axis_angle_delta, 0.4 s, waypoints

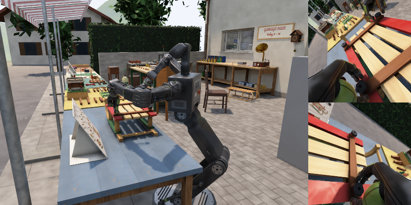R 410 -39 179, 1 -1 -100, 95 31 0, 40, tips 15 20 124, 24 74 125, 6 75 126, -10 40 66, -21 39 60. L 399 307 180, 0 -1 -100, -65 76 0, 39, tips 15 -20 125, 23 -74 125, 7 -74 126, -10 -40 66, -21 -39 59. Base. Camera -390 1444 592, 40 -88 -25, -91 -41 0

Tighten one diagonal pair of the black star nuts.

right position: 0.1 0.0 0.1; rotation: 0.01 0.01 1.00 33.7; gripper: 4.0; thumb: 0.0 0.0 0.0; index: 0.0 0.0 0.0; middle: 0.0 0.0 0.0; ring: 0.0 0.0 -0.1; little: 0.1 0.0 -0.1
left position: 0.1 -0.1 0.0; rotation: -0.02 0.01 1.00 36.1; gripper: 4.0; thumb: 0.0 0.0 0.0; index: 0.0 0.1 0.0; middle: 0.0 0.0 0.0; ring: 0.0 0.0 0.0; little: 0.0 0.0 0.0
base: 0.0 0.0 0.0
